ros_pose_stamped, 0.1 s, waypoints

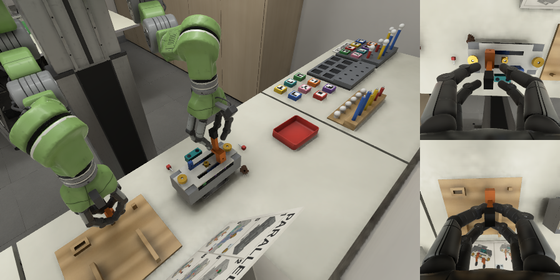R 489 -216 111, -7 0 -100, 0 100 0, 4, tips 19 -9 146, 18 10 146, -18 6 146, -18 -4 146. L 501 84 150, 4 2 -100, 0 -100 -2, 32, tips 18 24 147, 18 -24 146, -18 -24 146, -18 24 146. Base. Camera 857 -203 582, -56 45 -69, 66 75 -6
right_pose: {position: {x: 0.4885, y: -0.2162, z: 0.1108}, orientation: {x: 0.001, y: -0.999, z: -0.002, w: 0.037}}
right_gripper: {position: 0.0036}
right_thumb: {thumb_x: 0.0186, thumb_y: -0.0092, thumb_z: 0.1463}
right_index: {index_x: 0.0184, index_y: 0.0104, index_z: 0.1459}
right_middle: {middle_x: -0.0184, middle_y: 0.0058, middle_z: 0.1457}
right_ring: {ring_x: -0.0184, ring_y: -0.0039, ring_z: 0.1461}
left_pose: {position: {x: 0.5013, y: 0.0842, z: 0.1499}, orientation: {x: -1.000, y: -0.002, z: -0.022, w: 0.009}}
left_gripper: {position: 0.0319}
left_thumb: {thumb_x: 0.0182, thumb_y: 0.0237, thumb_z: 0.1468}
left_index: {index_x: 0.0184, index_y: -0.0242, index_z: 0.1465}
left_middle: {middle_x: -0.0184, middle_y: -0.0240, middle_z: 0.1463}
left_ring: {ring_x: -0.0184, ring_y: 0.0238, ring_z: 0.1464}
base: {forward: 0.0000, left: 0.0000, turn_left: 0.000}

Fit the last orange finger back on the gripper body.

right_pose: {position: {x: 0.4915, y: -0.1523, z: 0.1508}, orientation: {x: 0.001, y: -0.999, z: -0.002, w: 0.033}}
right_gripper: {position: 0.0000}
right_thumb: {thumb_x: 0.0185, thumb_y: 0.0115, thumb_z: 0.1353}
right_index: {index_x: 0.0184, index_y: -0.0207, index_z: 0.1281}
right_middle: {middle_x: -0.0184, middle_y: -0.0218, middle_z: 0.1282}
right_ring: {ring_x: -0.0184, ring_y: 0.0262, ring_z: 0.1257}
left_pose: {position: {x: 0.5013, y: 0.0842, z: 0.1699}, orientation: {x: -1.000, y: -0.002, z: -0.022, w: 0.009}}
left_gripper: {position: 0.0318}
left_thumb: {thumb_x: 0.0182, thumb_y: 0.0245, thumb_z: 0.1469}
left_index: {index_x: 0.0184, index_y: -0.0245, index_z: 0.1465}
left_middle: {middle_x: -0.0184, middle_y: -0.0241, middle_z: 0.1463}
left_ring: {ring_x: -0.0184, ring_y: 0.0239, ring_z: 0.1463}
base: {forward: 0.0007, left: -0.0001, turn_left: -0.001}
